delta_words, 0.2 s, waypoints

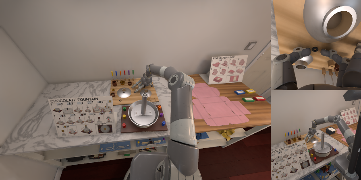R 94 762 806, -15 96 23, -89 -2 -46, 28, tips 0 -27 158, 30 125 157, 0 25 160, -30 125 157. Base. Camera 782, 0 71 70, 100 0 0

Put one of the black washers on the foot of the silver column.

R down 3 close 1t500501500i500500501m500500500r500501499 B500500500
